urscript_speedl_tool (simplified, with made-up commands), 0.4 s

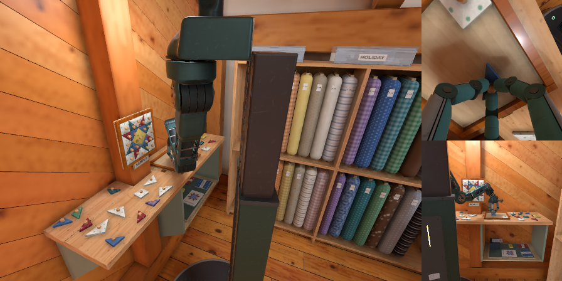R -191 587 1020, 0 100 0, -1 0 -100, 8, tips 0 -13 151, 11 6 151, -11 6 151. Base. Camera 635, 0 42 91, 100 -1 0

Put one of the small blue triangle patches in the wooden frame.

speedl(in_tool([0.001, 0.000, 0.031, 0.00, 0.00, 0.00]), a=5)
rq_move(255)
set_thumb([0.000, 0.000, 0.000])
set_index([0.000, 0.000, 0.000])
set_middle([0.000, 0.000, 0.000])
set_base([0.000, 0.000, 0.000])
